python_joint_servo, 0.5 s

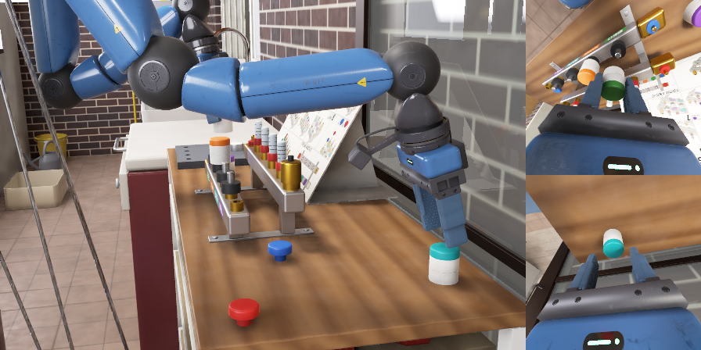R joints 19 27 69 5 -82 -18, 629 -382 977, 26 0 -97, 1 100 0, 58. L joints -16 -7 133 8 -111 -22, 385 100 1074, 20 -19 -96, 67 75 -1, 39. Torso joints 834. Base. Camera 245 -1114 1261, 17 95 -25, 98 -19 -2
right.servo_j([0.327, 0.477, 1.208, 0.086, -1.435, -0.319])
right.gripper.move(0.058)
left.servo_j([-0.277, -0.129, 2.320, 0.136, -1.937, -0.385])
left.gripper.move(0.039)
torso.move(0.834)
base.move(0.000, 0.000, 0.000)

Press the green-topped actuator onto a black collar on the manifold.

right.servo_j([0.327, 0.475, 1.210, 0.086, -1.436, -0.319])
left.servo_j([-0.251, -0.205, 2.309, 0.120, -1.869, -0.399])
left.gripper.move(0.001)
